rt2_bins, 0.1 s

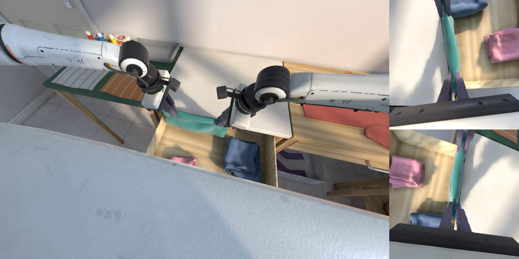R 436 -11 841, 20 29 -94, 98 0 21, 12. L 437 186 841, 20 -15 -97, -98 0 -21, 11. Base. Head 14 60. Camera 134 17 1275, 48 12 -87, 25 -97 0

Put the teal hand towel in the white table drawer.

0 127 128 124 128 127 128 248 128 128 124 128 127 128 244 128 128 128 128 128
